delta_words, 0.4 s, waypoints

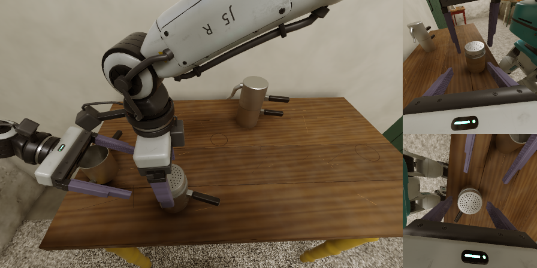R -74 355 200, 0 100 0, -9 0 100, 106. L -168 375 228, 90 44 -2, -2 0 -100, 106. Base. Camera 468, 0 73 69, 100 0 0

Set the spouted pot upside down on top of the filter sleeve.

R right 17 up 36 away 9 tipaway 3 ccw 3 tipleft 8 L left 50 up 17 away 23 tipnear 8 ccw 6 tipleft 21 B500500500
